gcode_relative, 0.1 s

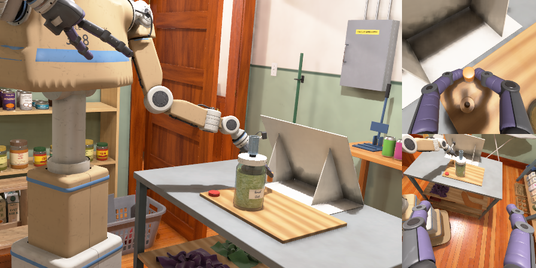R 353 -232 498, 27 75 -60, 96 -26 10, 126, tips 0 -74 146, 0 74 147. L 465 538 81, 61 34 -71, 49 -87 0, 15, tips 0 16 146, 0 -16 146. Base. Camera 982 -933 530, -48 86 -20, 87 50 7

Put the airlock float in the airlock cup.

T1 G91 G1 X-0.3 Y-0.2 Z0.1
T2 G91 G1 X-0.4 Y-9.5 Z21.0 A-0.1 B0.2 C-1.5 S0.6
